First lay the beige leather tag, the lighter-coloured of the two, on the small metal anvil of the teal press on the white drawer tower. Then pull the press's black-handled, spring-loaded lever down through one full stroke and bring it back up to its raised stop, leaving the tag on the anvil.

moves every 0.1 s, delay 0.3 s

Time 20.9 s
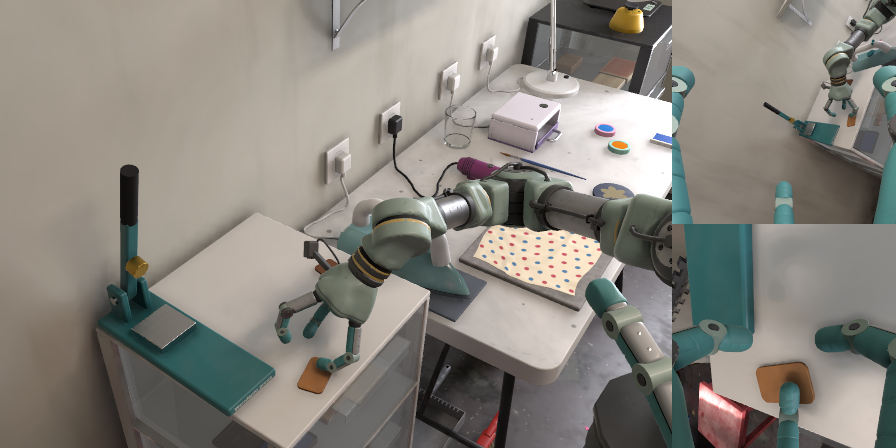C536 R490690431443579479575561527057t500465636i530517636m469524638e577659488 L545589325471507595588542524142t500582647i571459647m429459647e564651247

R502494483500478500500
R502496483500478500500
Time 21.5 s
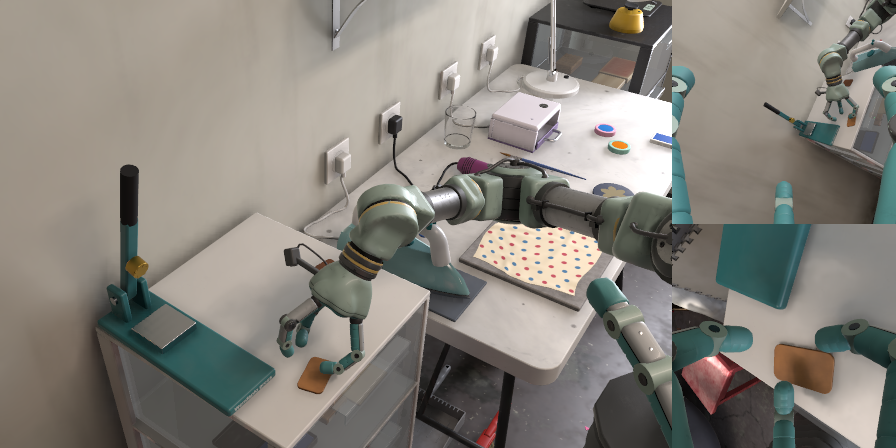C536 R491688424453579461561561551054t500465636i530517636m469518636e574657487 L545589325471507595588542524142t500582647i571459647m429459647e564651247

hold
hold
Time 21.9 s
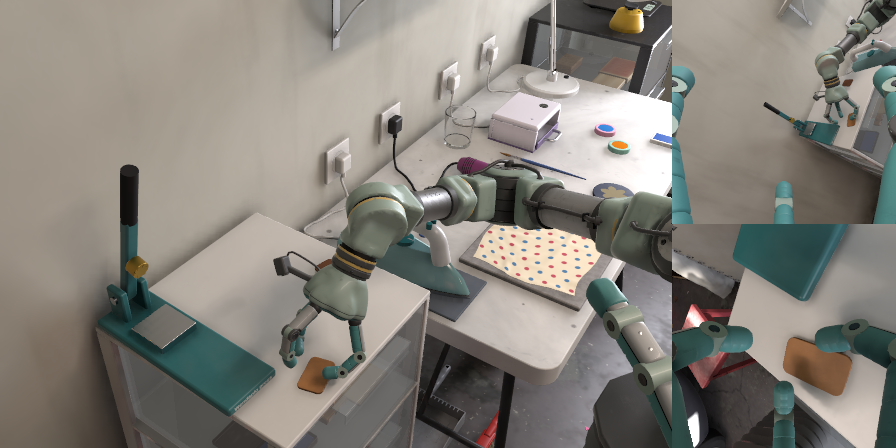C536 R491688420459579455553561559054t500465636i530517636m469518636e572657486 L545589325471507595588542524142t500582647i571459647m429459647e564651247

hold
hold
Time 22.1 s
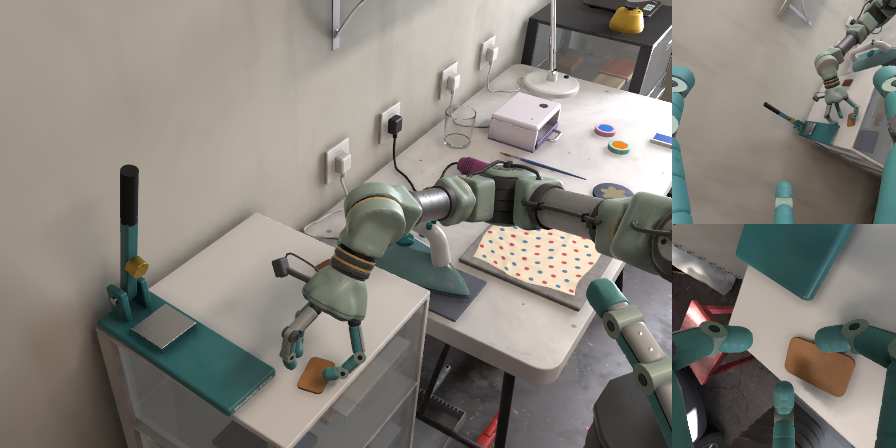C536 R491688420459579454553561559054t500465636i530517636m469518636e572657486 L545589325471507595588542524142t500582647i571459647m429459647e564651247

R503501500500497500500
R505504500500494500500
R506506500500491500500
R505507499499490500500
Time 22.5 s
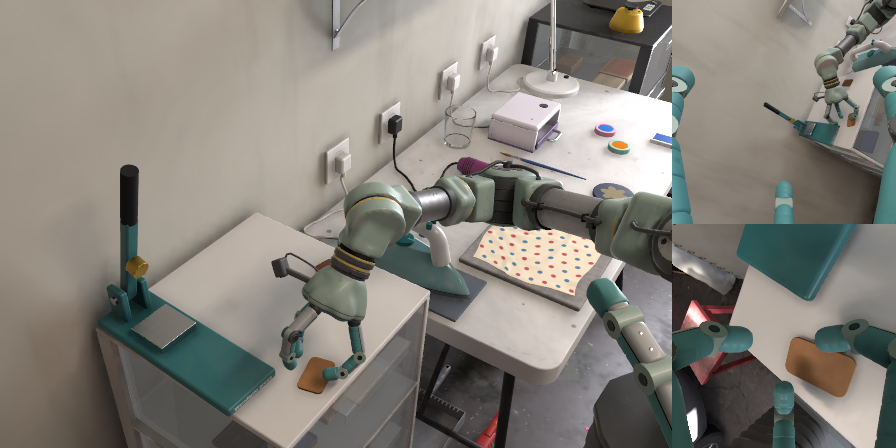C536 R491688420460579454552561560054t500465636i530517636m469518636e572657486 L545589325471507595588542524142t500582647i571459647m429459647e564651247

R504507499499491501500
R503507499499492501500
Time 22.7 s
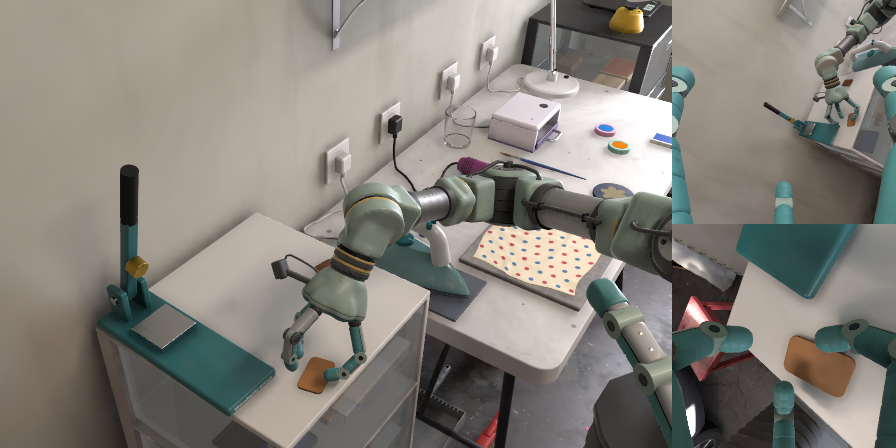C536 R492689420462579452550561562054t500465636i530517636m469518636e572657486 L545589325471507595588542524142t500582647i571459647m429459647e564651247

R503507499500493501500
R502507499500495500500
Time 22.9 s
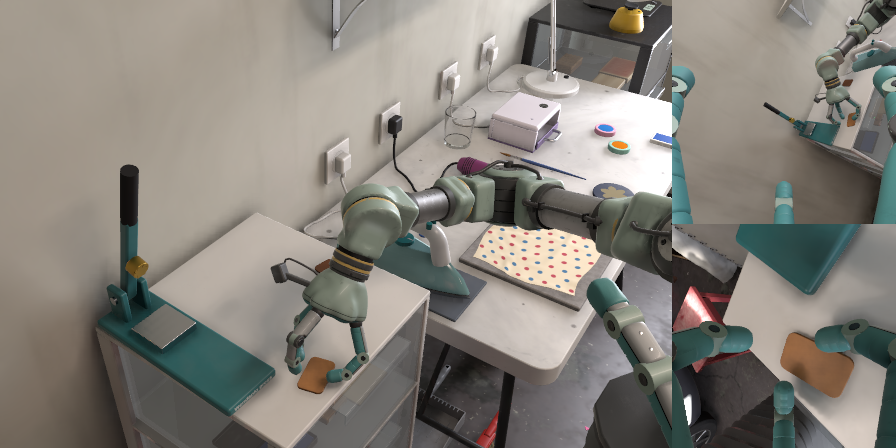C536 R493691419465579449545562564054t500465636i530517636m469518636e572658486 L545589325471507595588542524142t500582647i571459647m429459647e564651247

R502507499
R501506499
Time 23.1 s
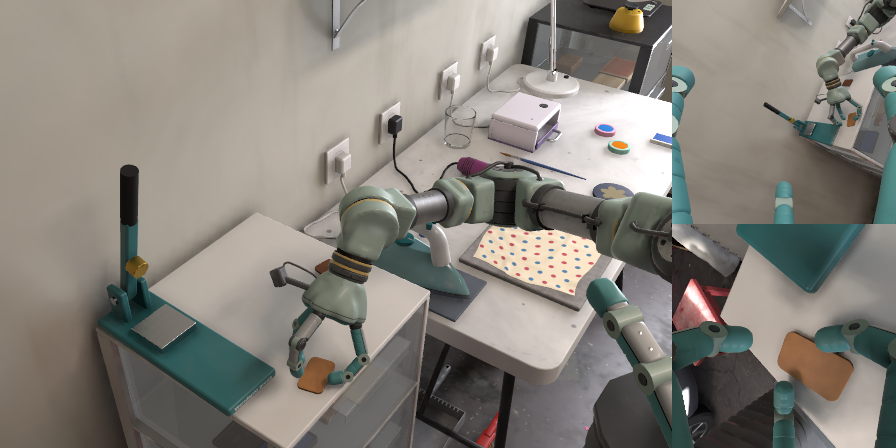C536 R493692419466578448543562565054t500465636i530517636m469518636e573658486 L545589325471507595588542524142t500582647i571459647m429459647e564651247

R501504500
hold
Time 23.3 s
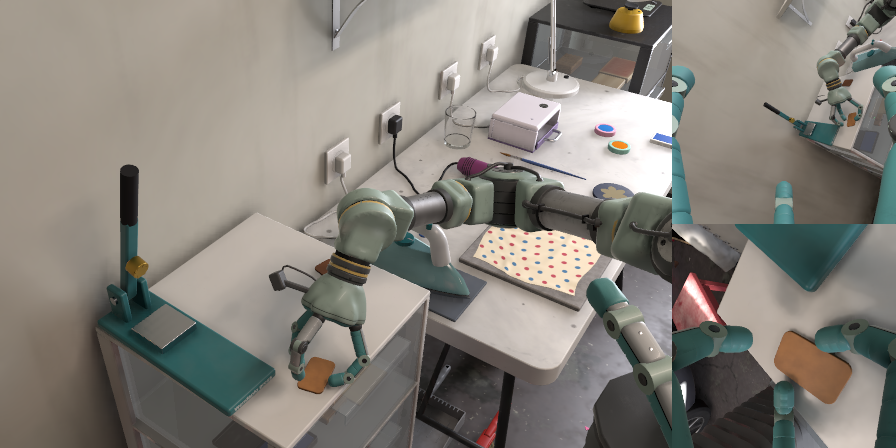C536 R493693419467578447542562566054t500465636i530517636m469517636e573659486 L545589325471507595588542524142t500582647i571459647m429459647e564651247

Ri501502501
Rm501503501
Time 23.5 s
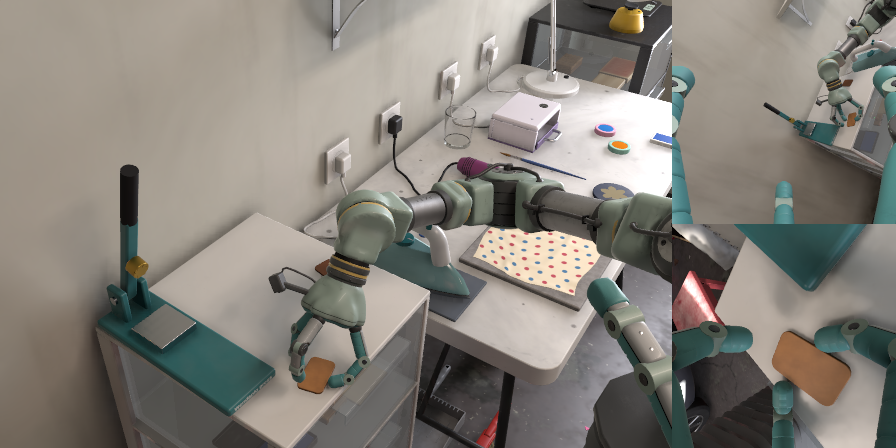C536 R493693420467578447541562567053t500465636i530516635m469516635e573659486 L545589325471507595588542524142t500582647i571459647m429459647e564651247

Ri501503502
Rm501504501
Rt500506497i495499498m505500498
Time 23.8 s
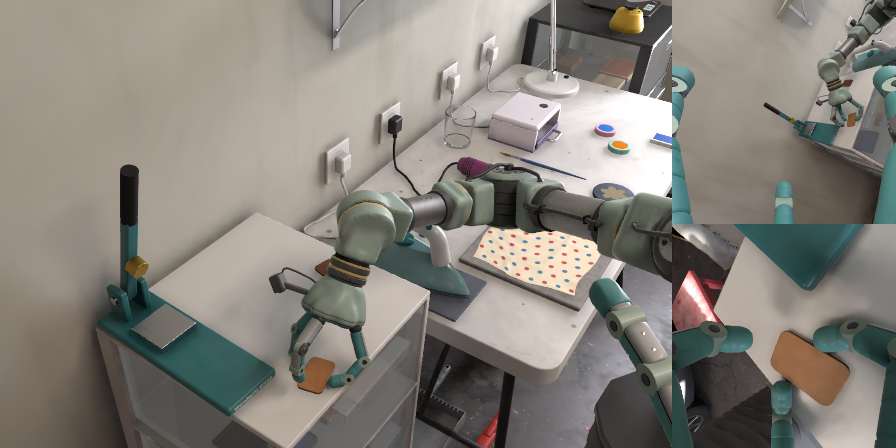C536 R493693420467579447541562567053t500465636i530516635m469515635e573659486 L545589325471507595588542524142t500582647i571459647m429459647e564651247

R501503499m505499497
R501504499t500505497
Ri497499499m503500499
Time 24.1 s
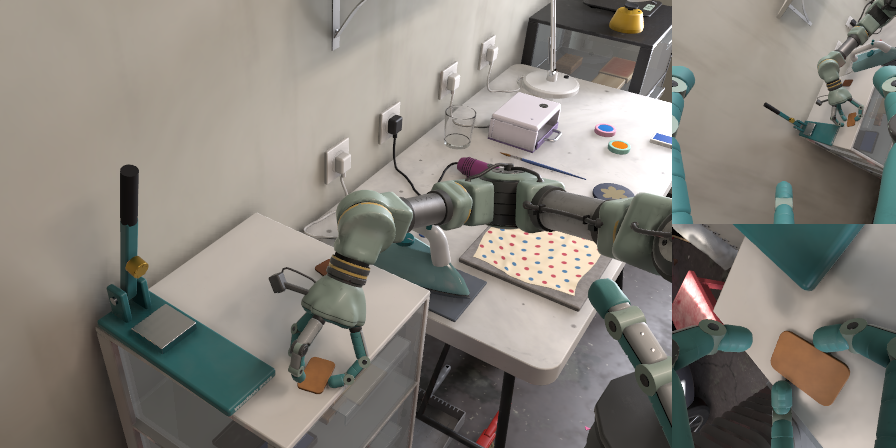C536 R493694420467579448542562567049t500468635i528515634m471515634e573659486 L545589325471507595588542524142t500582647i571459647m429459647e564651247

R502500499i497500500m501501500
Ri499501500
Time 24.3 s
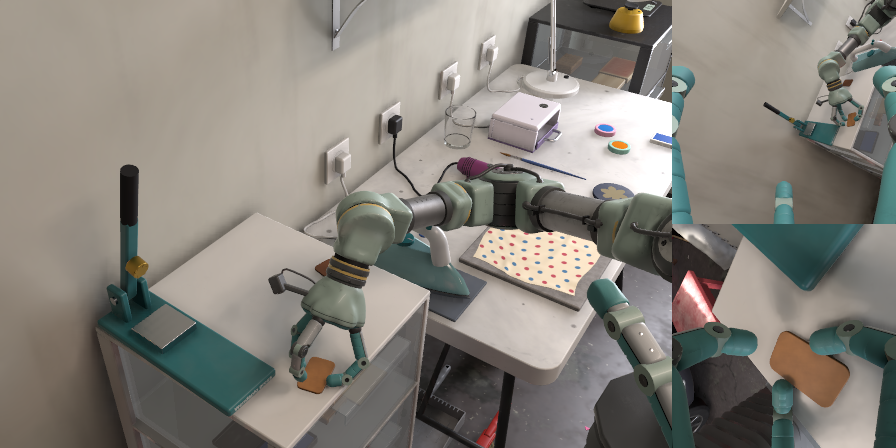C536 R493694420467579447542562567044t500470633i526514633m473514633e573659485 L545589325471507595588542524142t500582647i571459647m429459647e564651247

R501498499t500501500
R501497499t500502500i498501500m502501500
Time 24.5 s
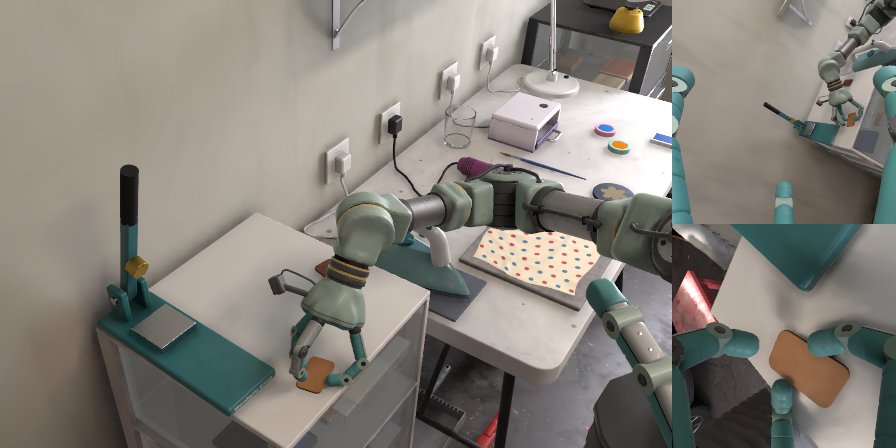C536 R493694420467579447542562567043t500471633i526513633m473513633e573659486 L545589325471507595588542524142t500582647i571459647m429459647e564651247

R501495499t500504499i495499498m505499498
R501492499t500506498i492497497m508497497
R499488500t500507497i489495495m511495495
R495485501
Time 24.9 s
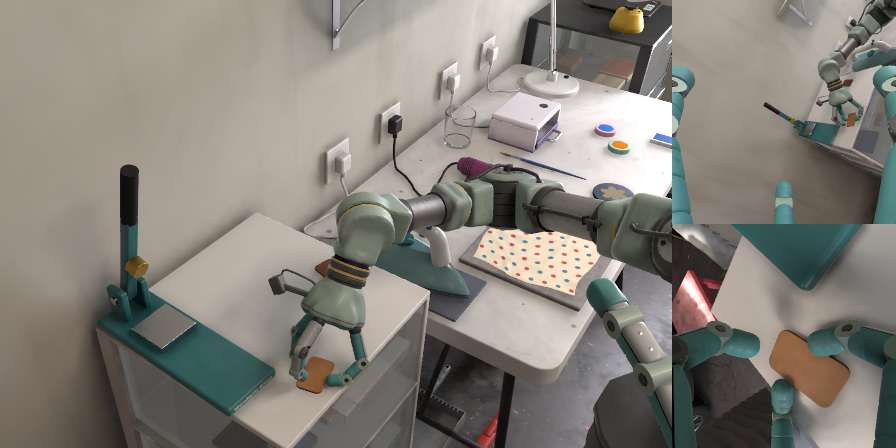C536 R493694420468579447542562567043t500472632i526513633m473514633e573659486 L545589325471507595588542524142t500582647i571459647m429459647e564651247

R490483503500501500500
R484482505500503500500t500495503i497502500m504501500
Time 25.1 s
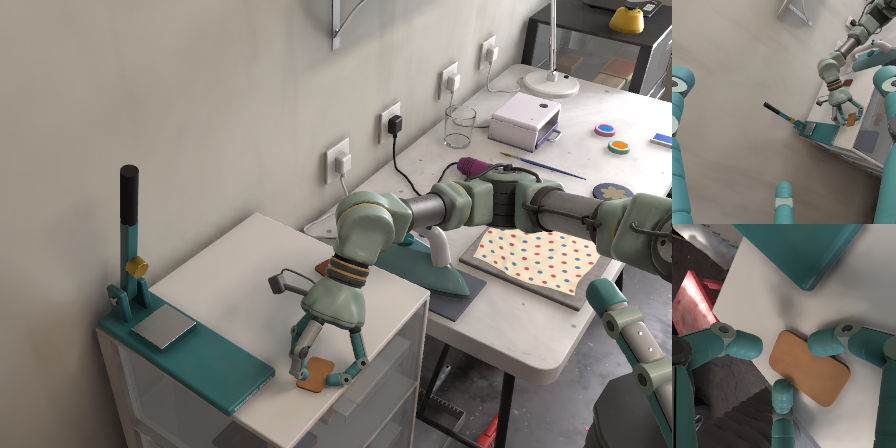C536 R493693419467578447542562567039t500477631i526512633m473512633e572658486 L545589325471507595588542524142t500582647i571459647m429459647e564651247

R478482508500506500500m504502500
R472483510501510500500i496503500m505502500
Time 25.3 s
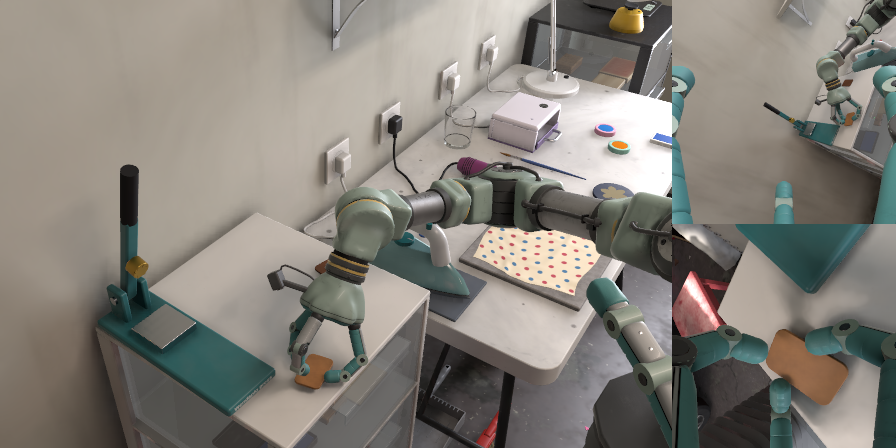C536 R492690420467578447542562566036t500479630i526510632m473511632e571657485 L545589325471507595588542524142t500582647i571459647m429459647e564651247

R466484512501513500500i495503499m506502499
R461485514500516500500m506501499
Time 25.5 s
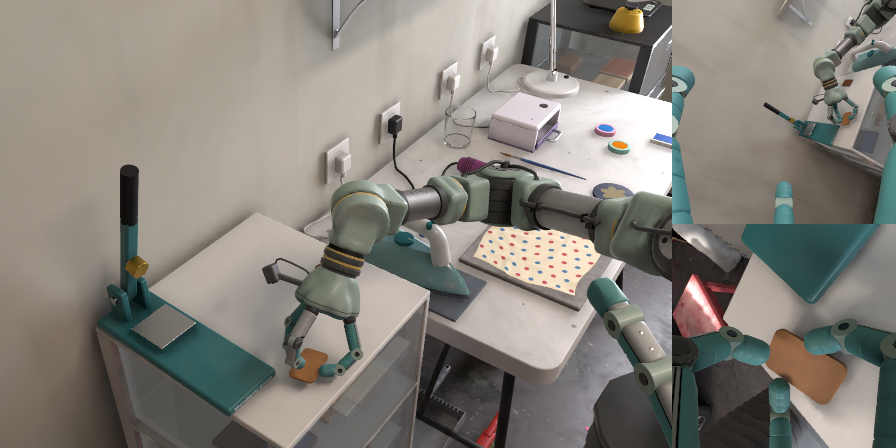C536 R489688421467579448543562566038t500477631i526511633m473512633e569657484 L545589325471507595588542524142t500582647i571459647m429459647e564651247

R456487516500518500500i494501498m507501498
R451488517500520501500m508500498e472502478
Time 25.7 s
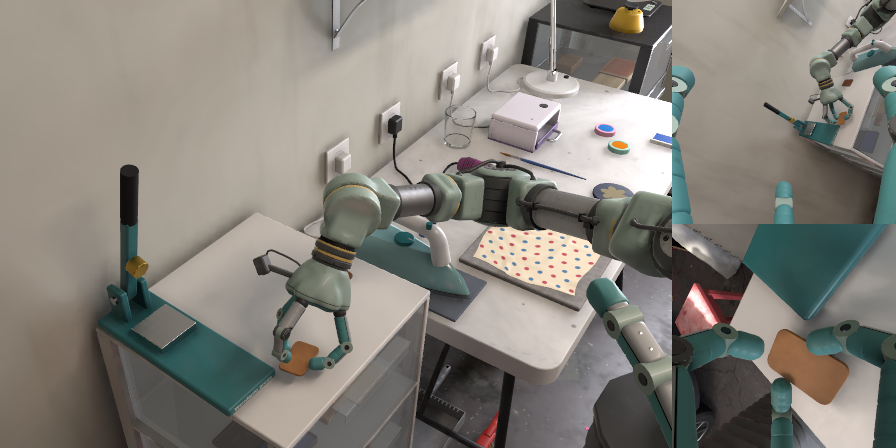C536 R483685423463579451548562563041t500474633i526514634m474514634e566656483 L545589325471507595588542524142t500582647i571459647m429459647e564651247

R448491518501521501500i493499498m508499497e469502474
R447493518501521501500i492499497m509498496
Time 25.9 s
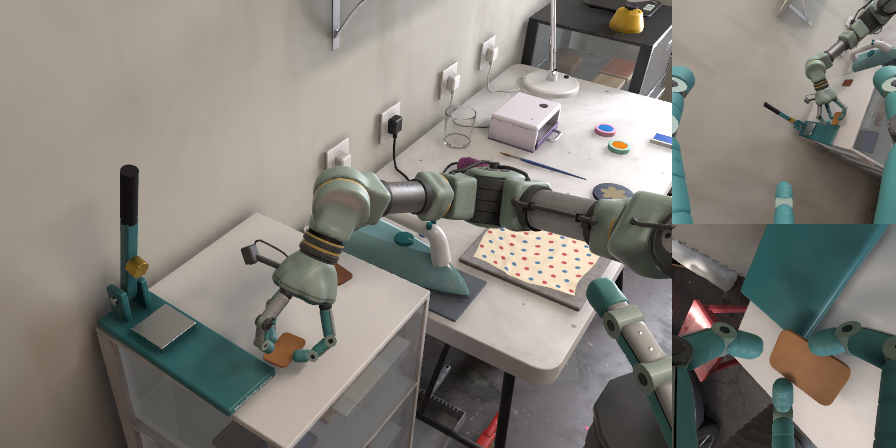C536 R476683426459579454553562558042t500474633i526515634m474515634e562656481 L545589325471507595588542524142t500582647i571459647m429459647e564651247

R447495518501521500500
R448497518500520500500m510498496
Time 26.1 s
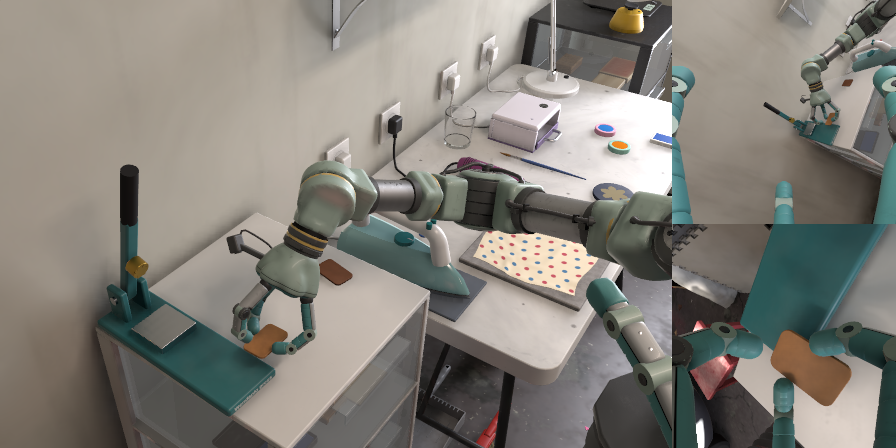C536 R470682428455579458558562553042t500474633i526515634m474515634e558656477 L545589325470507595588542524142t500582647i571459647m429459647e564651247

R452500516500519500500i491498496m510498496
R457502514500515501500i490498496m511498495
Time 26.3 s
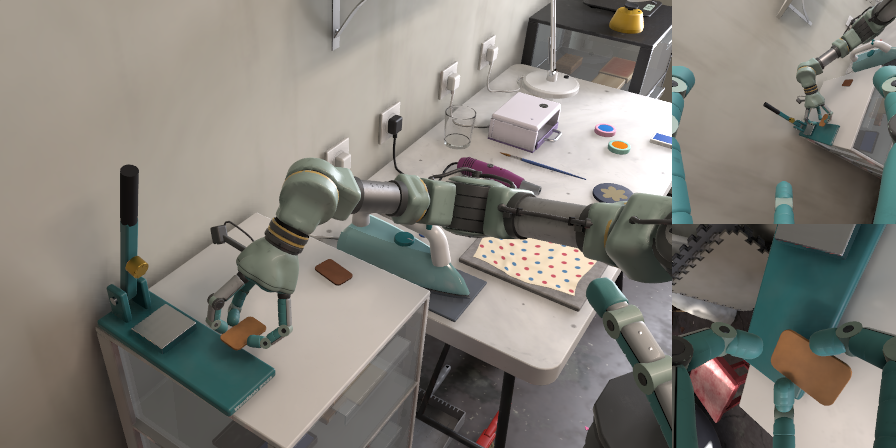C536 R461681431451579463564562546042t500474633i526515634m474515634e553656473 L545589325471507595588542524142t500582647i571459647m429459647e564651247

R465503511501511501500i489497495m511497495
R473504509
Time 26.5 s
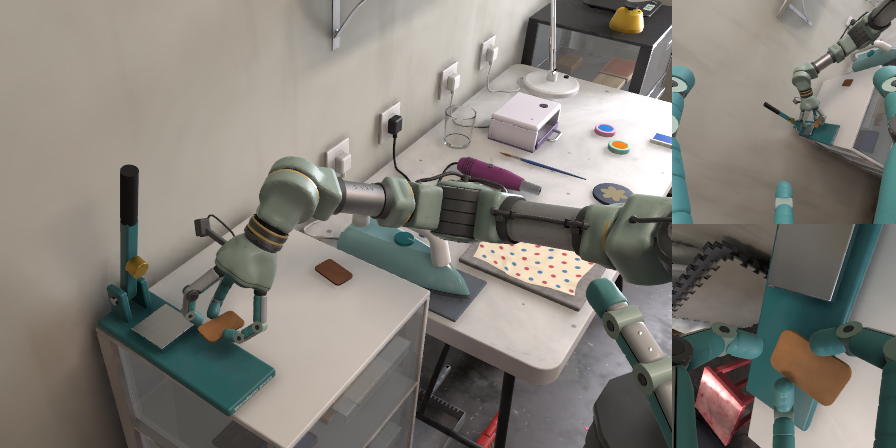C536 R452681434447579469569561539042t500474633i526515634m474515634e548655468 L545589325470507595588542524142t500582647i571459647m429459647e564651247

R482503505i488497494m512497494
R490502503
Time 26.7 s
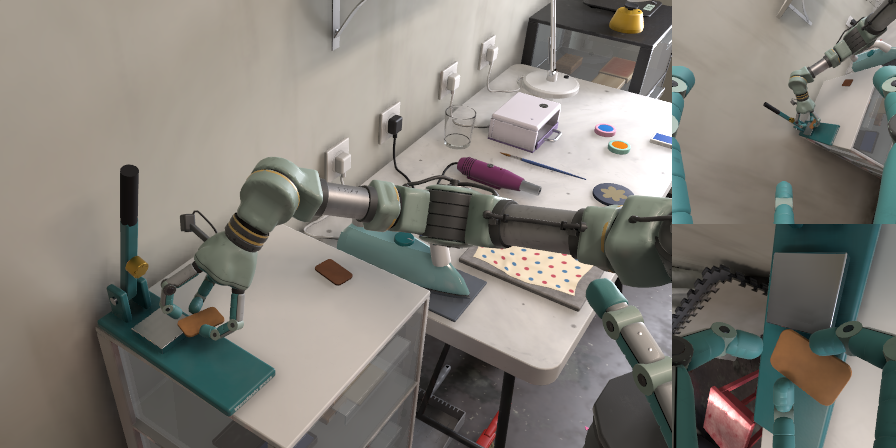C536 R443682437444579474572561532042t500474633i526515634m474515634e544654464 L545589325470507595588542524142t500582647i571459647m429459647e564651247

Ri487497494m513497494
Ri486497494m514498494
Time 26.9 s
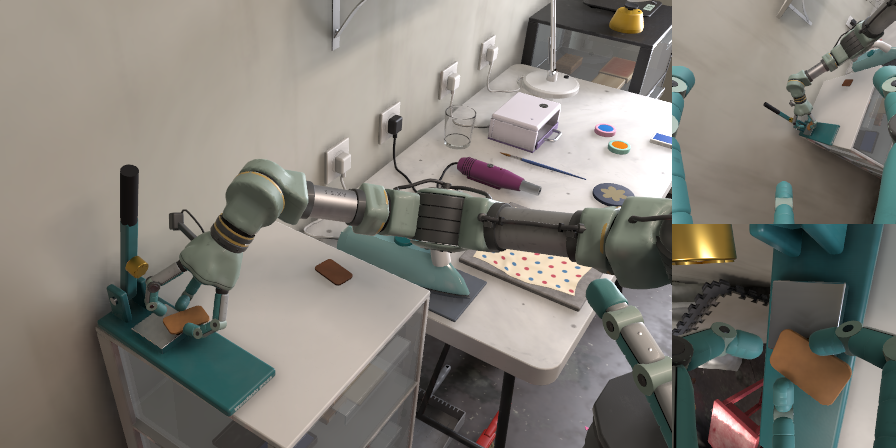C536 R440683438444579475573561531042t500474633i526514634m474514634e541653461 L545589325470507595588542524142t500582647i571459647m429459647e564651247

R502498499m514498493
Ri485497493
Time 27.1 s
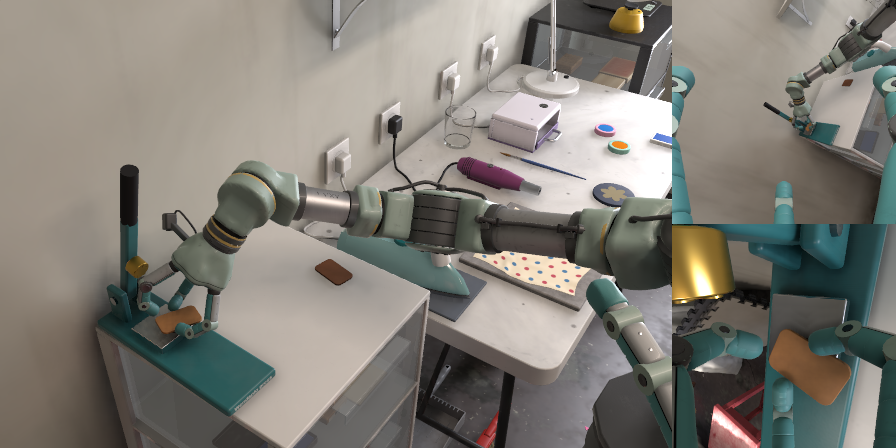C536 R438683439444579476573561531041t500474633i526514634m474513634e541652460 L545589325471507595588542524142t500582647i571459647m429459647e564651247

Rm515498493
R501499499i484498493m515498493
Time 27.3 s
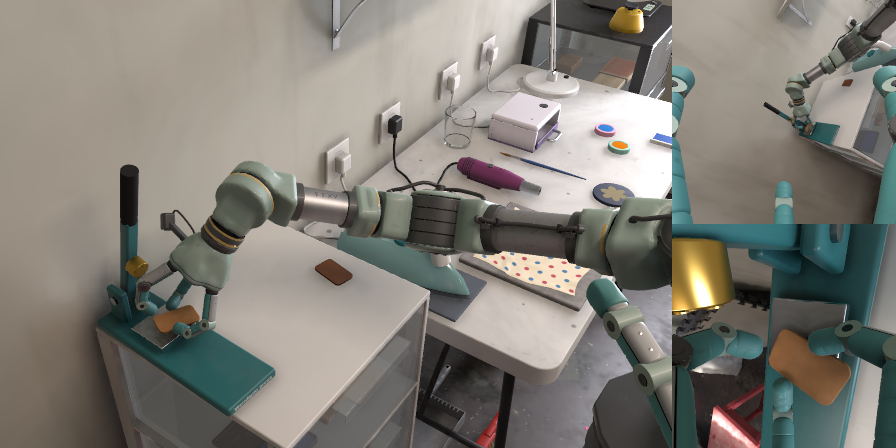C536 R438683439443579476573562531041t500474633i526513634m474514634e541652460 L545589325471507595588542524142t500582647i571459647m429459647e564651247

R496501499i483498492m516498492
R490503499
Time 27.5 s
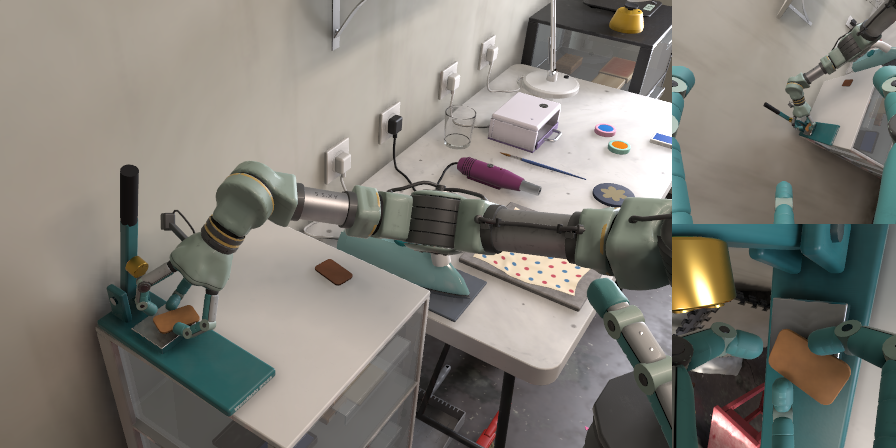C536 R438683439443579476573562531041t500474633i526513634m474513633e541653460 L545589325471507595588542524142t500582647i571459647m429459647e564651247

R487505498i482498492m517497492
R488507498i482498491m517497491
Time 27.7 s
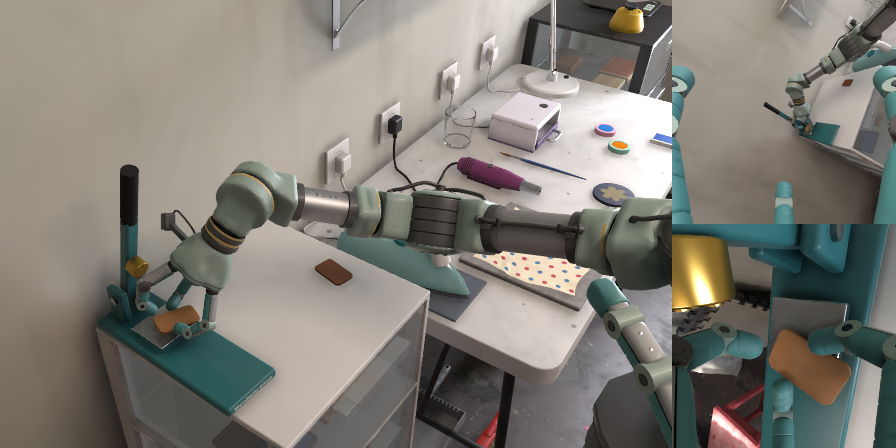C536 R438684439443579476573562531041t500474633i526513634m474513633e540653460 L545589325471507595588542524142t500582647i571459647m429459647e564651247

R492507498i481498491m518497491
R497507499
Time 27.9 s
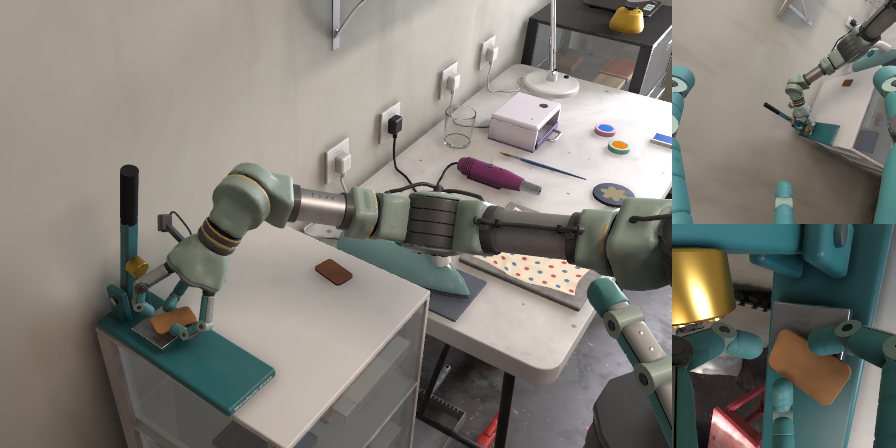C536 R435685438444579476573561531041t500474633i526513634m474513633e539652457 L545589325471507595588542524142t500582647i571459647m429459647e564651247

Ri480497490m519497490
hold
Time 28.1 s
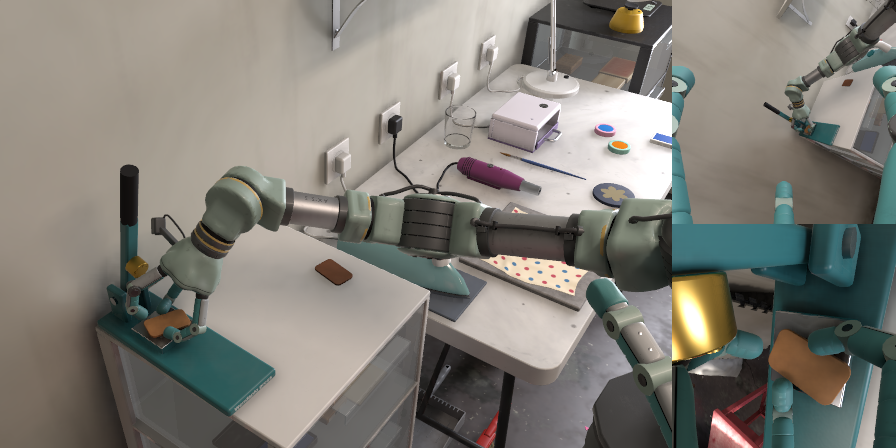C536 R434686438444579476573561531041t500474633i526513633m474513633e537651455 L545589325471507595588542524142t500582647i571459647m429459647e564651247

Ri480498490m520498490
Ri479498490m521499490
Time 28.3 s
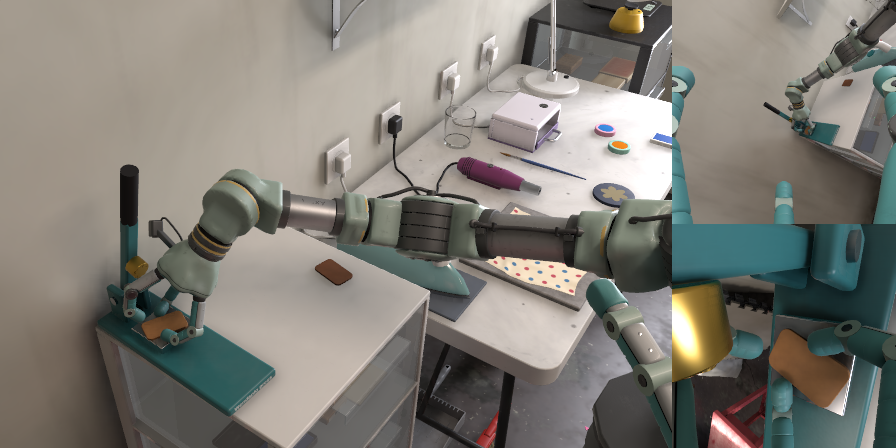C536 R433687438443579476572562531041t500474633i526513633m474513633e537652455 L545589325471507595588542524142t500582647i571459647m429459647e564651247

hold
Ri478499490m522499489
Rt500493502i484504497m515504496
R501503499t500490507i487506503m513507502
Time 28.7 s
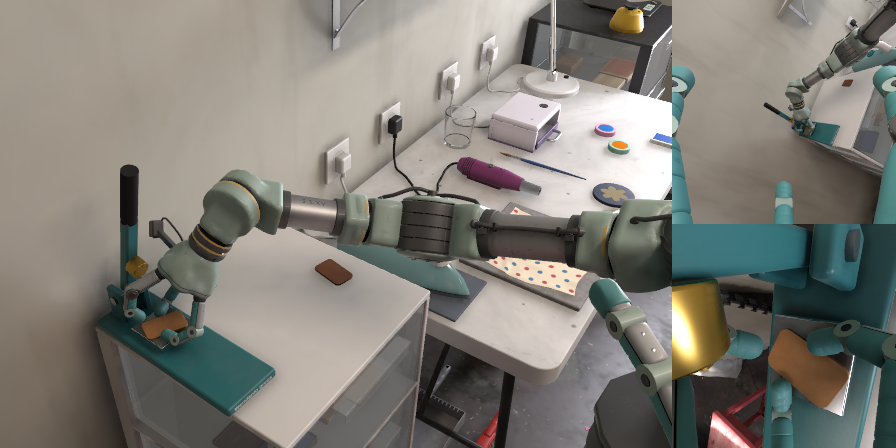C536 R433687438443579476572562531041t500474633i526513633m474512633e537652455 L545589325471507595588542524142t500582647i571459647m429459647e564651247

Rt500489508i488508505m512508504
Rt500492506i490508505m510508504
R501506500t500496502i492508503m508508503
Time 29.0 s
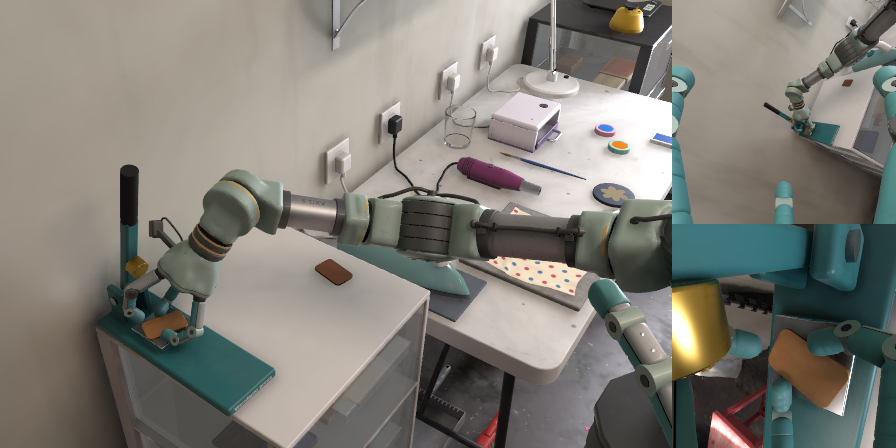C536 R433686438443579476572562531045t500468635i525514635m474514634e537651455 L545589325471507595588542524142t500582647i571459647m429459647e564651247

R501506500t500499500i494508502m506509502
R501505500t500499500i496509501m505509501
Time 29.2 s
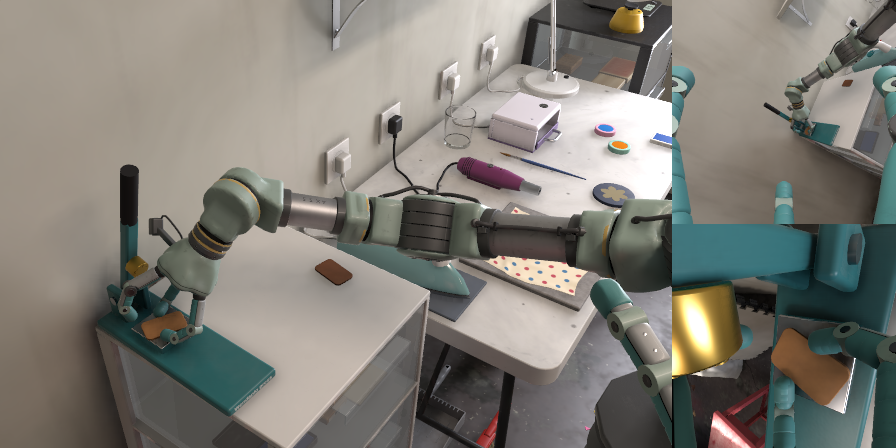C536 R433685438443578476572562531049t500462641i525515639m475516639e537651455 L546589325471507595588542524142t500582647i571459647m429459647e564651247

R501504500t500499500i498509501m503509501
R503501500t500501500i500509501m501509501
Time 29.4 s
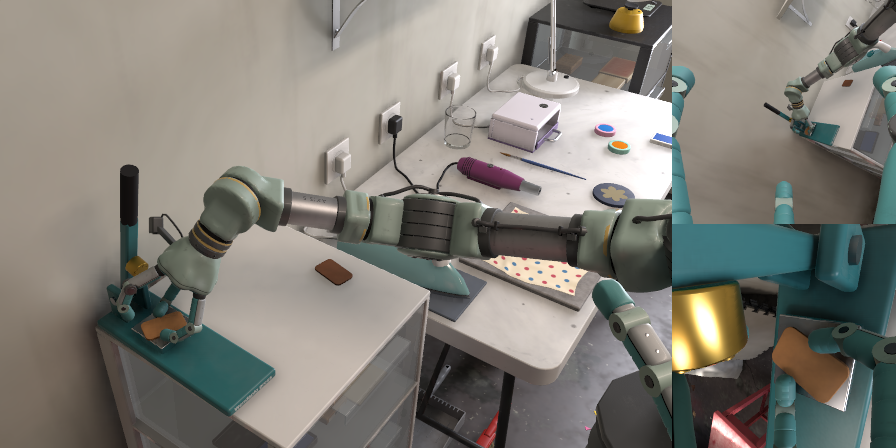C536 R433685438443578476572562531050t500461641i524516640m475517640e536651454 L545589325471507595588542524142t500582647i571459647m429459647e564651247

R506496500i502509501m499509501
R511489501t500501500i503509501m497509501
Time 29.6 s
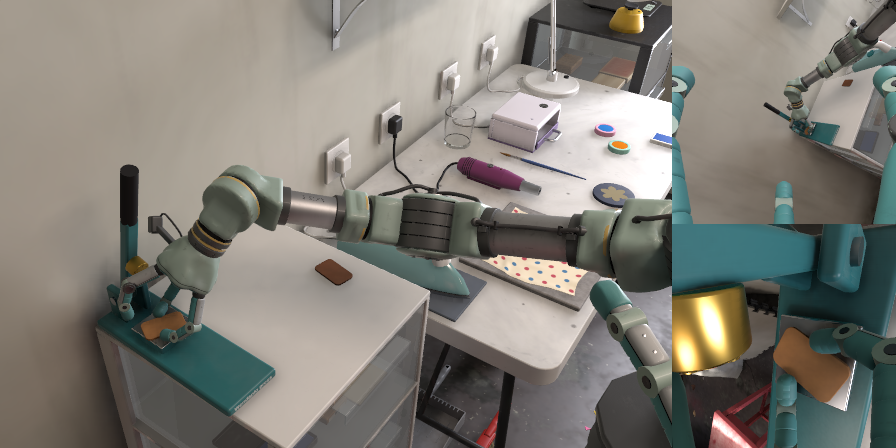C536 R433684438443579476572562531052t500460641i525518641m475518641e536650454 L545589325471507595588542524142t500582647i571459647m429459647e564651247

R518482501i504508500m496509500
R525474502i506504500m494504500
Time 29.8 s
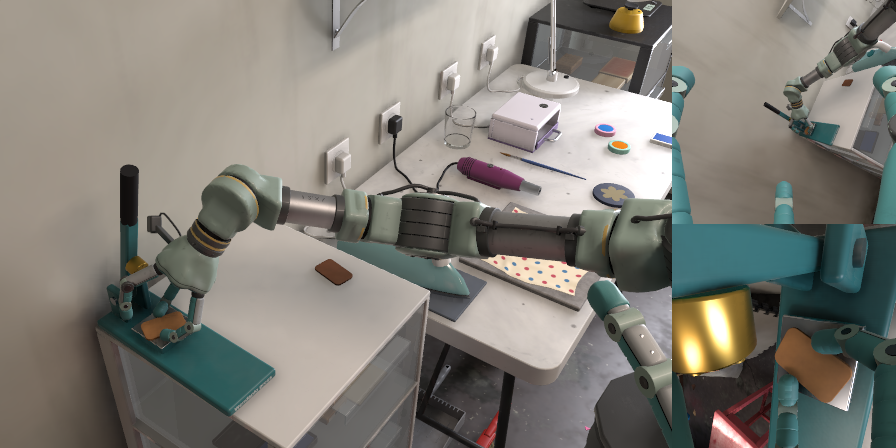C536 R434684438443579476572562531054t500462641i525522641m475522641e536650455 L545589325471507595588542524142t500582647i571459647m429459647e564651247

R532466501i506496500m494496500
R535464501i505493500m495493500e518495526
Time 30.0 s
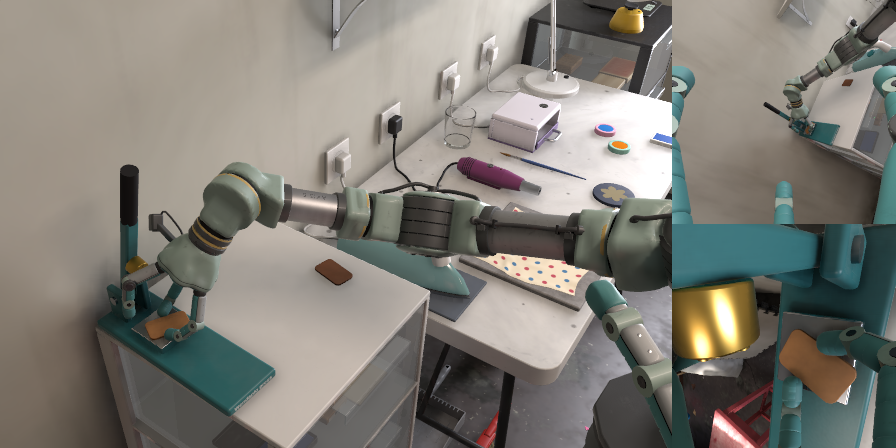C536 R436681438443579476573561531062t500462641i528527641m473528641e538650457 L545589325471507595588542524142t500582647i571459647m429459647e564651247

R535465501m496493500e517495523
R531468501
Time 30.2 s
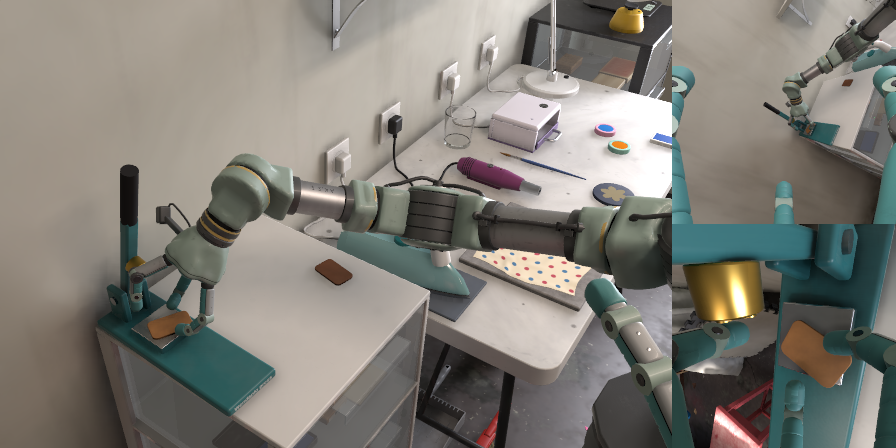C536 R439678439443579476572562531064t500462641i531526641m470527641e541650462 L545589325471507595588542524142t500582647i571459647m429459647e564651247

R526472501
R519479500i500499500
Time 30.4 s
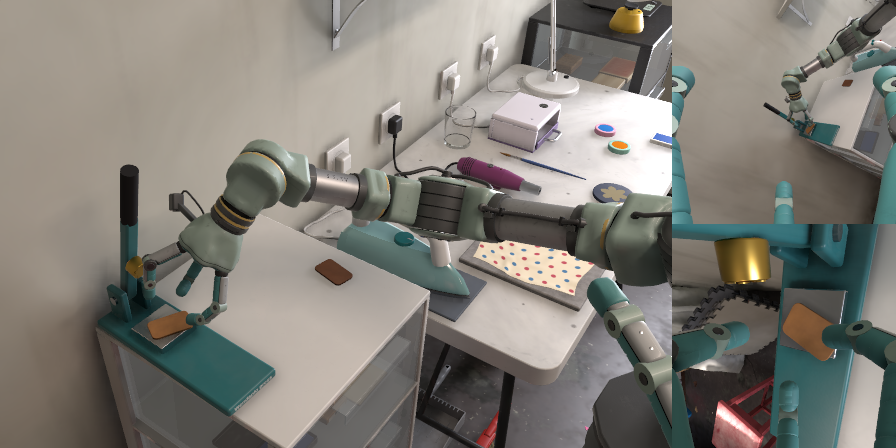C536 R445672439443579476572562531063t500462641i533521641m467522641e544649466 L545589325471507595588542524142t500582647i571459647m429459647e564651247

R512486499
hold
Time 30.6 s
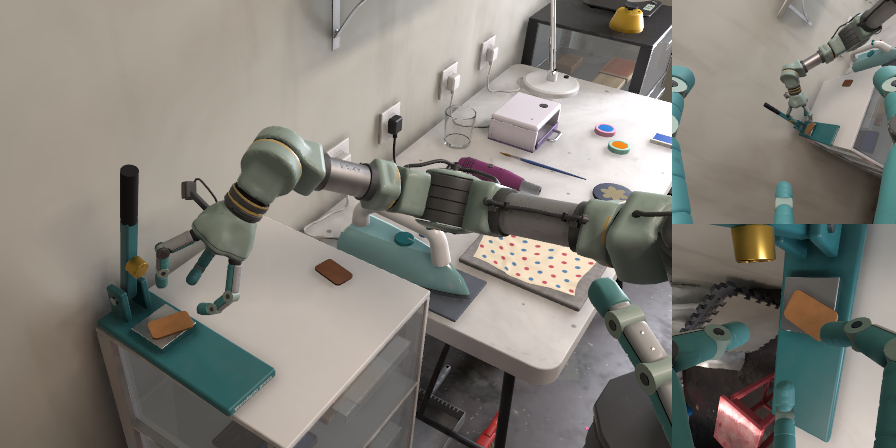C536 R450667439443579476572562531062t500462641i534520641m466520641e547648470 L545589325471507595588542524142t500582647i571459647m429459647e564651247

hold
hold
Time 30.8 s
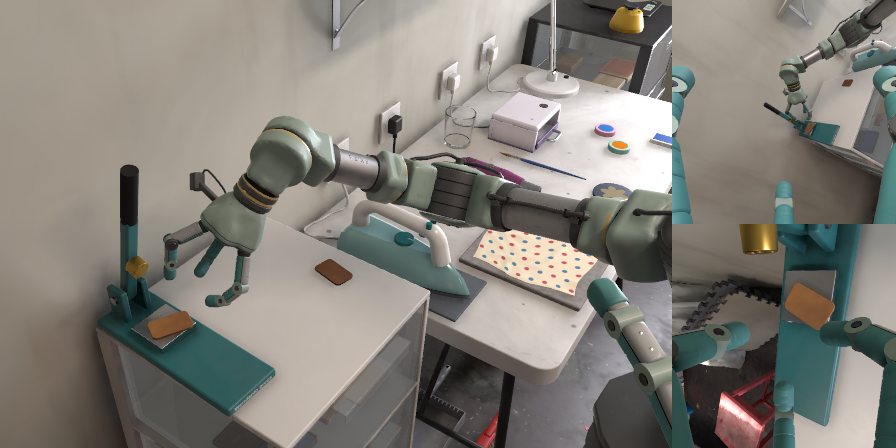C536 R452665439443579476572562531062t500462641i534520641m466520641e548647471 L545589325471507595588542524142t500582647i571459647m429459647e564651247

hold
Rt500497501i502501501m498501501
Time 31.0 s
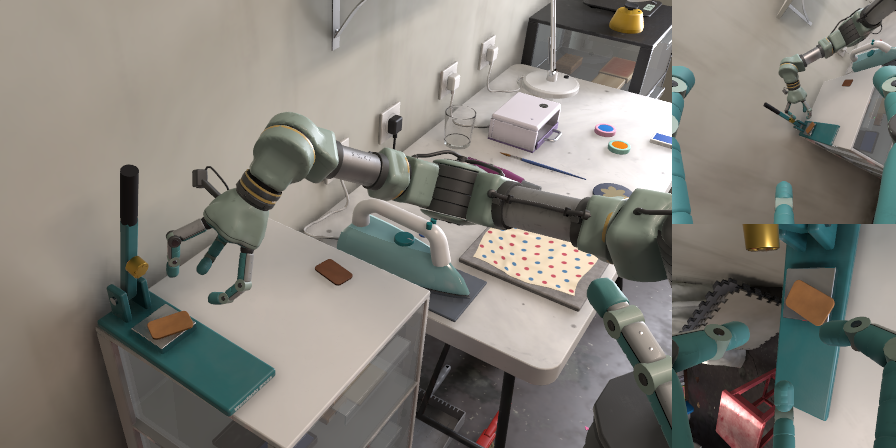C536 R452664439443579476573562531062t500462641i534520641m466520641e548646471 L545589325471507595588542524142t500582647i571459647m429459647e564651247

Rt500487505i510506505m490506505
Rt500472508i522512507m479512507
Rt500464505i531517505m470517505
Rt500470501i528516501m472516501
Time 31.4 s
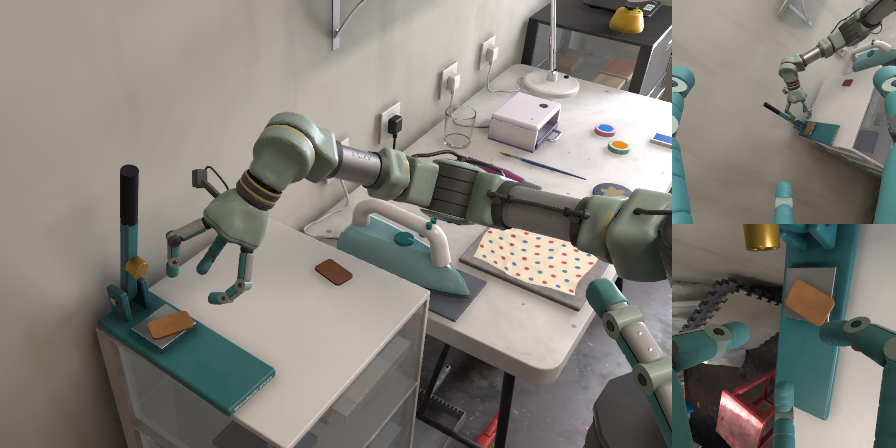C536 R452664439443579476573562531064t500460642i534520642m465520642e548646471 L545589325471507595588542524142t500582647i571459647m429459647e564651247

Rt500483498
Rt500492498i508505498
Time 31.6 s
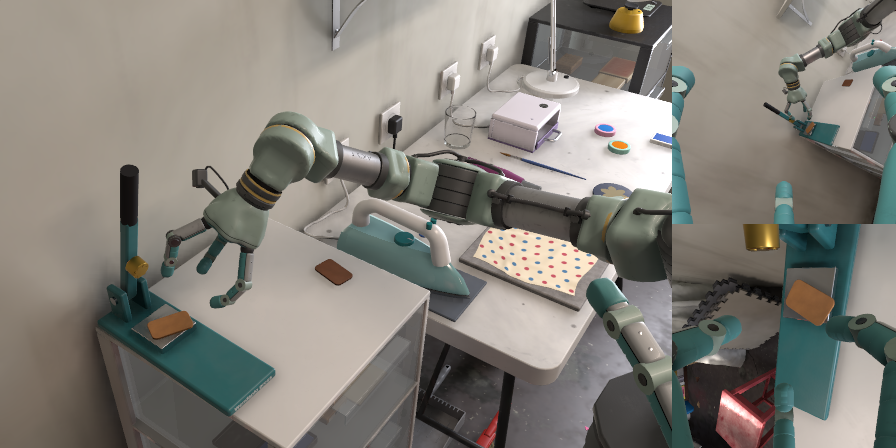C536 R452664439443579476573562531109t500436649i553531649m447531648e548646471 L545589325471507595588542524142t500582647i571459647m429459647e564651247

hold
Rt500499500
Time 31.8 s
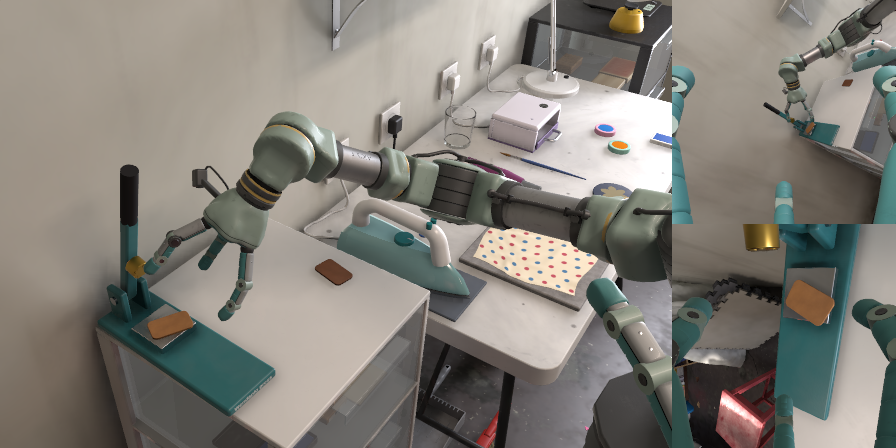C536 R452664439443579476573562531143t500420647i569540648m432540647e548646471 L545589325471507595588542524142t500582647i571459647m429459647e564651247

hold
R501495500501499501500t500512500i493496500m507496500
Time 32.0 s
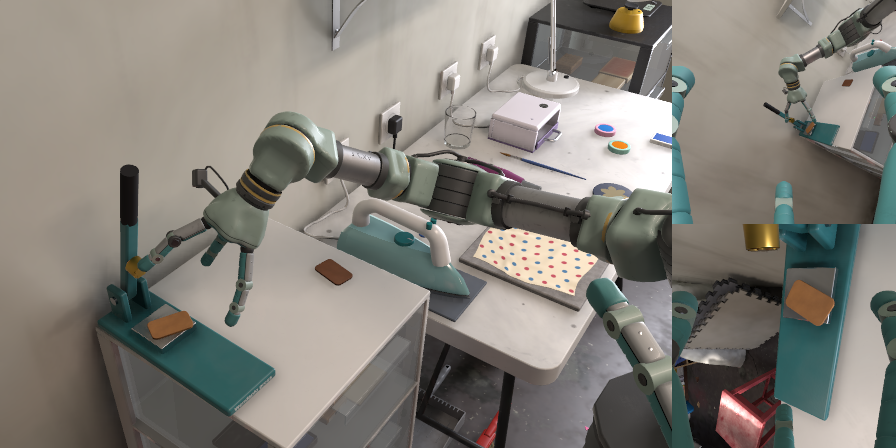C536 R452664439443579476573562531143t500419647i570541647m429541647e548646471 L545589325471507595588542524142t500582647i571459647m429459647e564651247

R500489501502497502500t500512500i490494500m510494500
R500483502504494505500t500511499i490494499m509495499
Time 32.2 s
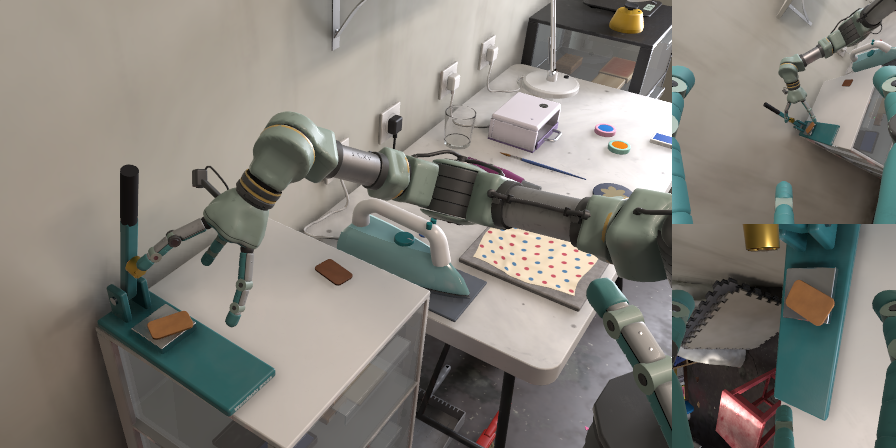C536 R452664439443579476573562531143t500418647i571541647m429541647e548646471 L545589325471507595588542524142t500582647i571459647m429459647e564651247

R500478503507490507500t500507499i491495499m509495499
R500476503509487509500t500506500i491495500m509495500
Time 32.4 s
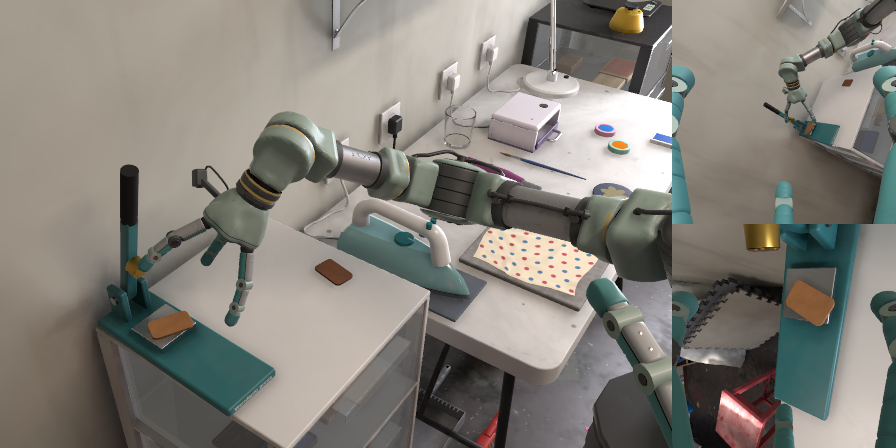C536 R452663439443578476571562533129t500428647i563536647m437536647e548646472 L545589325471507595588542524142t500582647i571459647m429459647e564651247

R499474503510485510500t500505500i489494500m510494500
R499473503511484511500t500505500i489494500m510494500
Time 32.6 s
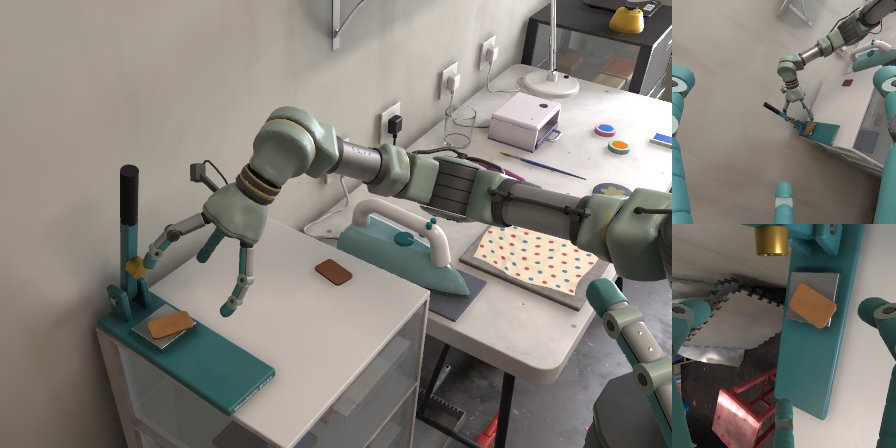C536 R452661440442577476568563537122t500431647i559534647m440535647e548645472 L545589325471507595588542524142t500582647i571459647m429459647e564651247

R499473504511484512500t500506500i490494500m510494500
R499472505512483512500t500507500i490494500m510494500
